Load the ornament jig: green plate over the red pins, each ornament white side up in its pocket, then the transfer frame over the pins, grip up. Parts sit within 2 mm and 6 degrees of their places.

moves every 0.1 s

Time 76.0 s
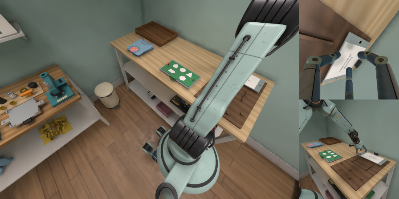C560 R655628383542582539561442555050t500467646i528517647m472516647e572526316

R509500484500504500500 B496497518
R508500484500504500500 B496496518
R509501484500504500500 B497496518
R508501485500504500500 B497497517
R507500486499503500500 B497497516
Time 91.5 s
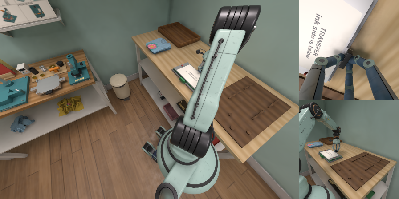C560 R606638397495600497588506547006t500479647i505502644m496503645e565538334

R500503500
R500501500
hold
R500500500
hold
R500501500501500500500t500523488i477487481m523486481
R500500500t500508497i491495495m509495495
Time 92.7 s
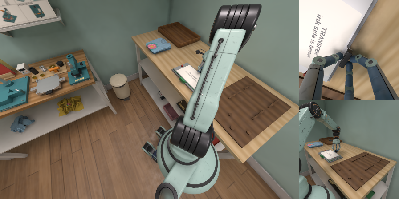C560 R606637397496600498588505547020t500472647i511506645m490506645e564537333

R499475498t500494499i515509501m484509501
R498473496501500499500t500504500
R497474493507500496500t500506500
R495477490514500493500
R493477487518500492500
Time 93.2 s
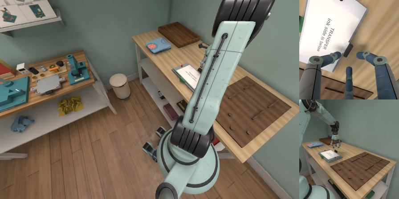C560 R604624394502600509588494546045t500469647i526515646m474515646e558526323

R492477486519500491500
R492478485519500491500
R493478485518500491500
R495482488514500492500
R496488492510500495500
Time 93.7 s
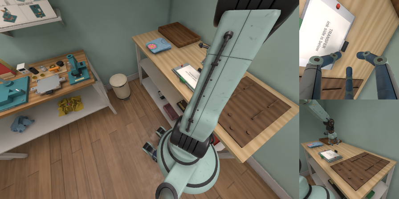C560 R601612388517591539585467540045t500469647i526515646m474515646e544511303

R498495497505500498500
hold
R500500500
hold
hold
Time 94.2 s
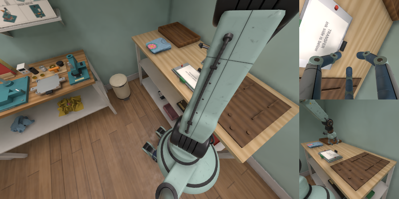C560 R601610387520587545584462538045t500469647i526515646m474515646e542510300

hold
hold
hold
hold
hold
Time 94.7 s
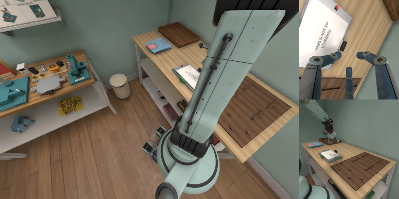C560 R601610387520587544584462538045t500469647i526515646m474515646e542510300

done
